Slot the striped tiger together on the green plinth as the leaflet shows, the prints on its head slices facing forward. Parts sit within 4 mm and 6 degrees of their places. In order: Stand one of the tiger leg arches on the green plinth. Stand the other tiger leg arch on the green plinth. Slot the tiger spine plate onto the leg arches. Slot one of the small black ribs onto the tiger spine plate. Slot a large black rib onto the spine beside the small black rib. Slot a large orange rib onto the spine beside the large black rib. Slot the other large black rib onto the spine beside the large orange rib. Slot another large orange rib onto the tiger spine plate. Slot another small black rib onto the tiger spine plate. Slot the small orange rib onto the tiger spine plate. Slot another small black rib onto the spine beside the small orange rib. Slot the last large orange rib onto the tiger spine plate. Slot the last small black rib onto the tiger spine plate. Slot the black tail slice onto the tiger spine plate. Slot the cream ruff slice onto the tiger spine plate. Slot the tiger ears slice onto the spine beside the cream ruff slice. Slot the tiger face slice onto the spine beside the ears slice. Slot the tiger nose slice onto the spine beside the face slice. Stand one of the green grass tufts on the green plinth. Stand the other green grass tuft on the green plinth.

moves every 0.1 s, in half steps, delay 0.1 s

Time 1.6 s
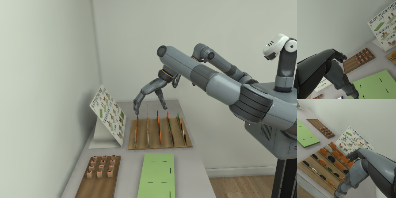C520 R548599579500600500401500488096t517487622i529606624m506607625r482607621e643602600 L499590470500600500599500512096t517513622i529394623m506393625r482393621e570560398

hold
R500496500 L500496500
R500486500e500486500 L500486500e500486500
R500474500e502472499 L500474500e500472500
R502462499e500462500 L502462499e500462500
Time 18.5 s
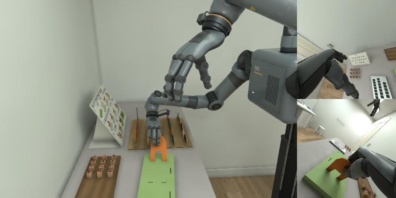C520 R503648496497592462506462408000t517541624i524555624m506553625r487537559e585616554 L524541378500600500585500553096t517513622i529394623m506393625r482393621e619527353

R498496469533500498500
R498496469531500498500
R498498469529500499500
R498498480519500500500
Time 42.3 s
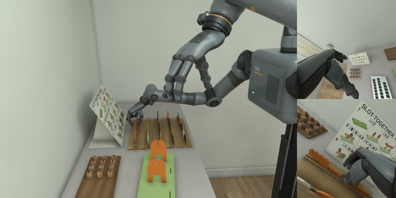C520 R473653560501600500400501497025t517526624i525568625m506568625r487540567e585614559 L524541377500600500585500553096t517513622i529394623m506393625r482393621e619527353

R500552500
R500536500
R500518500
hold
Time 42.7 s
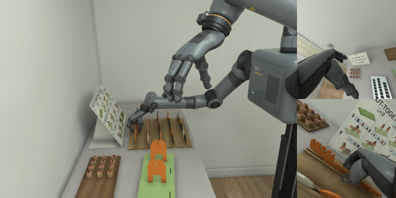C520 R473664560501600499400501498025t517526624i525568625m506568625r487540567e586615557 L524541378500600500585500553096t517513622i529394623m506393625r482393621e619527353

hold
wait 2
Rt500505500i499494500m500495500
hold
Rt500505500i499494500m500495500
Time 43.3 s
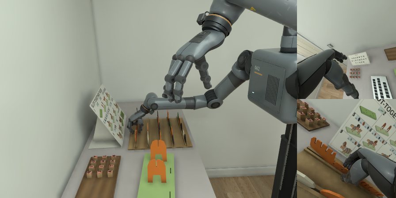C520 R473665560500600500400500498020t517528624i525565625m506565625r487540567e586615557 L524541378500600500585500553096t517513622i529394623m506393625r482393621e619527353

Rt500505500i499494500m500495500
Rt500505500i499494500m500495500
Rt500505500i499493500m500495500
Rt500505500i499493500m500495500
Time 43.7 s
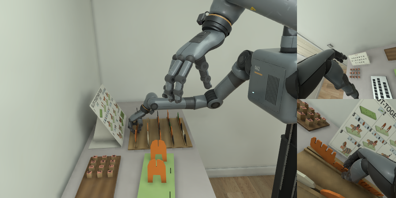C520 R473665560500600500400500498007t517534624i524558625m506559625r487540567e586615557 L524541378500600500585500553096t517513622i529394623m506393625r482393621e619527353

Rt500505500m500495500
Rt500505500i500497499m500495500
Rt501507498i499494498m500498499
Rt502519492i499488495m500493495r500500498
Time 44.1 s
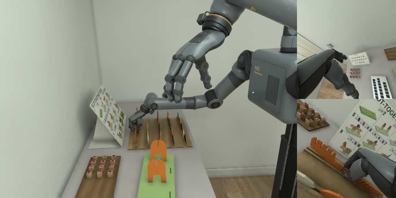C520 R473665560500600500400500498000t516537624i524553626m506554625r487540567e586615557 L524541377500600500585500553096t517513622i529394623m506393625r482393621e619527353

Rt504529485i499482492m500488492r500500497
Rt505530484i498481491m500487492r500500497
Rt505530485i498481492m500487493r500500497
Rr500500497
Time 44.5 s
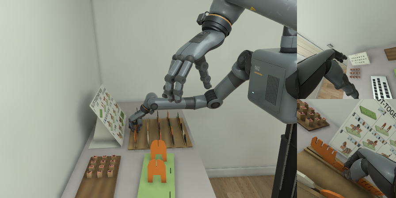C520 R473665560500600500400500498000t516539623i524552625m506553624r487541563e586615557 L524541378500600500585500553096t517513622i529394623m506393625r482393621e619527353

Ri498480491r500500497
Rr500500497
Rt506530485r500497498
hold
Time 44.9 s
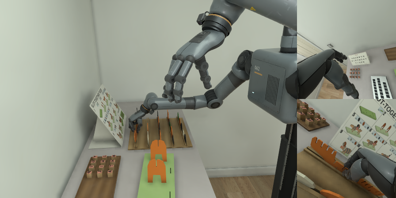C520 R473665560500600500400500498000t516539623i524552625m506553624r487540560e586615557 L524541378500600500585500553096t517513622i529394623m506393625r482393621e619527353

hold
hold
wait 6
R502486499
R502468499
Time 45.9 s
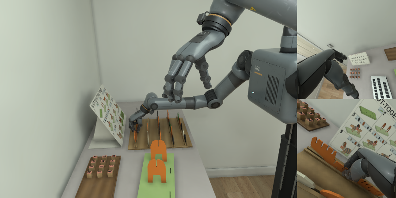C520 R473665560500600500400500498000t516539623i524552625m506553624r487538559e586615557 L524541378500600500585500553096t517513622i529394623m506393625r482393621e619527353

R502442499
R503420497
R503402491
R505396482
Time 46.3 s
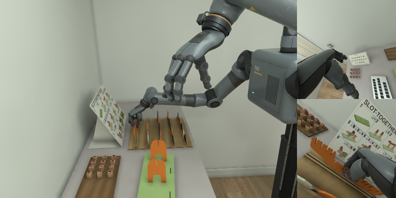C520 R473653559500600500400500498000t516539623i524552625m506553624r487538559e586614559 L524541378500600500585500553096t517513622i529394623m506393625r482393621e619527353

R510400465
R514410451
R518426433
R523446417
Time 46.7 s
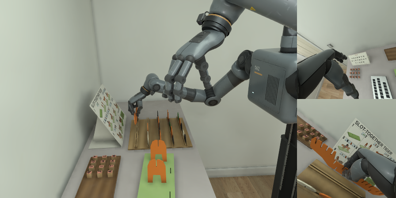C520 R475632553500600500400500498000t516539623i524552625m506553624r487538559e584612560 L524541378500600500585500553096t517513622i529394623m506393625r482393621e619527353

R528466405
R528484400501500502500
R529494396
R530500398499500503500
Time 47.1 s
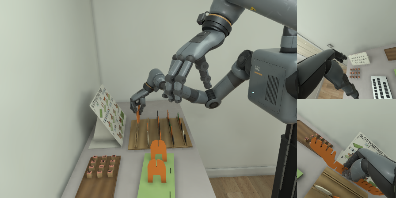C520 R481624533499600500400499498000t516539623i524552625m506553624r487538559e583615555 L524541378500600500585500553096t517513622i529394623m506393625r482393621e619527353

R530500398499502503500
R530502398
R529500396499500503500
R528500398
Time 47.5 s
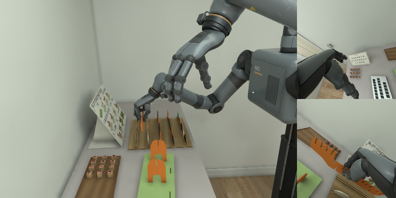C520 R487623511497600500400497499000t516539623i524552625m506553624r487538559e584619546 L524541378500600500585500553096t517513622i529394623m506393625r482393621e619527353

R530500398499502503500
R530502398
R530502398501502502500e488496468
R530502398e478488478
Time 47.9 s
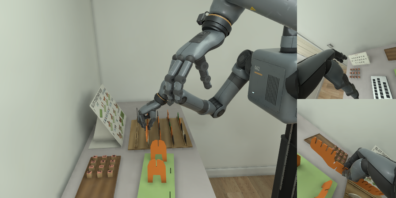C520 R494623488495600499400495500000t516539623i524552625m506553624r487538559e584620536 L524541378500600500585500553096t517513622i529394623m506393625r482393621e619527353

R528504400499502503500e474484479
R526506401e474482477
R525512414499500503500e471480482
R520520432e472480492
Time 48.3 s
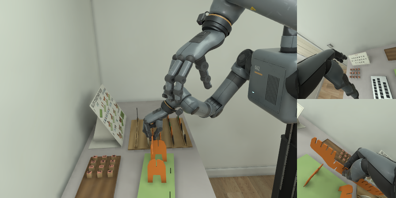C520 R500624466493600500400493502000t516539623i524552625m506553624r487538559e578617530 L524541378500600500585500553096t517513622i529394623m506393625r482393621e619526353

R511524463e485490499
R504522488e499498503
hold
R501504502
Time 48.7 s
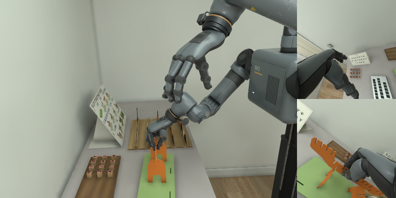C520 R503629456492600500400493502000t516539623i524552625m506553624r487538559e575614530 L524541377500600500585500553096t517513622i529394623m506393625r482393621e619526353

hold
hold
hold
hold
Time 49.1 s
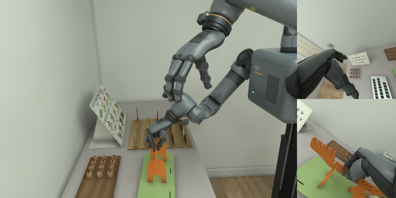C520 R503629456493600499400493501000t516539623i524552625m506553624r487538559e575615530 L524541377500600500585500553096t517513622i529394623m506393625r482393621e619526353

hold
R501500504497508503500
R501500504496514506500
R503504501497510503500
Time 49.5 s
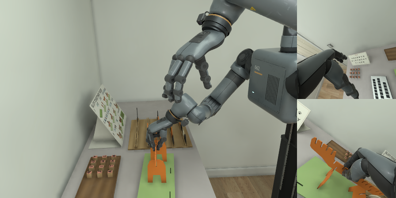C520 R503630457491600498401491505000t516539623i524552625m506553624r487538559e575615530 L524541378500600500585500553096t517513622i529394623m506393625r482393621e619526353

R502506499498504501500
hold
hold
hold
hold
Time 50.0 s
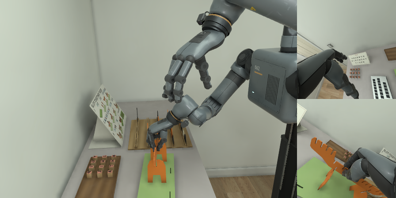C520 R503630457490599497401490509000t516539623i524552625m506553624r487538559e577616529 L524541377500600500585500553096t517513622i529394623m506393625r482393621e619526353

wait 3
R500512500
R500524500
R501526502
R501522502
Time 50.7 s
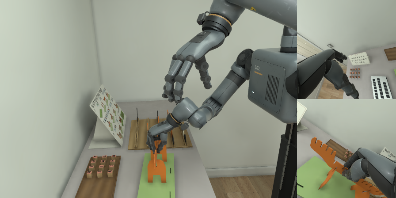C520 R503634457490599497401490509000t516539623i524552625m506553624r487538559e577616530 L524541377500600500585500553096t517513622i529394623m506393625r482393621e619526353

R500520500
R500516500
R500514500
R500514500
